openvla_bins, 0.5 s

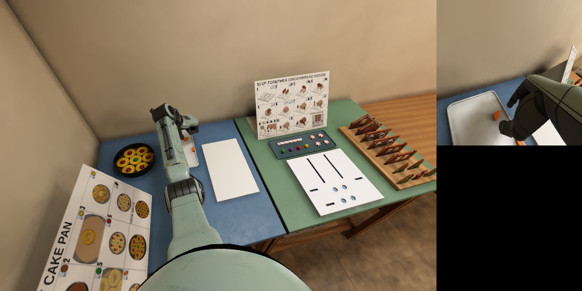R -161 -58 1000, -9 60 79, 68 -55 49, 20, tips 20 29 148, 20 83 150, 8 53 90, -13 48 80. Base. Camera 766, 0 -67 -74

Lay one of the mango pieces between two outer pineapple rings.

120 133 151 128 128 128 45 128 128 128 128 128 128 128 128 128 128 128 128 128 128 128
